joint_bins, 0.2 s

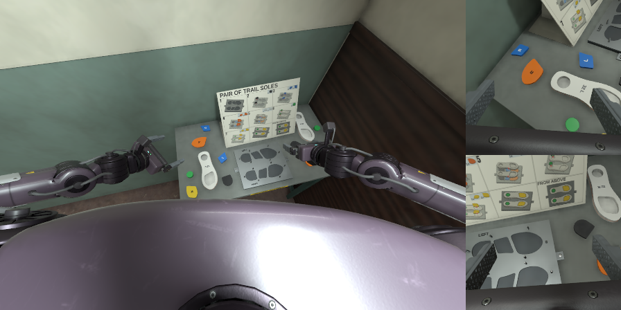R joints -21 83 -13 135 -15 -40 -93, 440 -251 1108, 69 12 -71, 17 -99 0, 110. L joints 21 101 -70 136 5 -14 -132, 397 251 1111, 66 -37 -65, -67 -69 -28, 110. Torso joints 942. Base. Camera 116 2 1633, 45 2 -89, 4 -100 0

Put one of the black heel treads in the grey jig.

132 127 123 127 129 128 127 255 131 127 125 127 127 128 127 255 115 128 128 128
